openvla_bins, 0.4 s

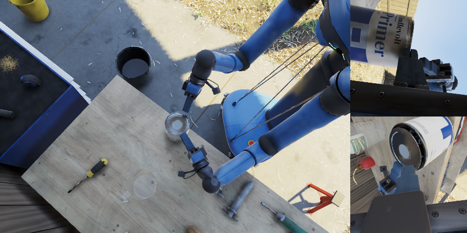R 48 -32 1114, -31 82 48, 32 -39 87, 0. L 38 85 1132, -48 -83 27, -1 -31 -95, 0. Camera 1222, 0 -31 -95

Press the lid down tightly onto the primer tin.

128 128 128 128 128 128 0 128 123 117 120 132 127 0
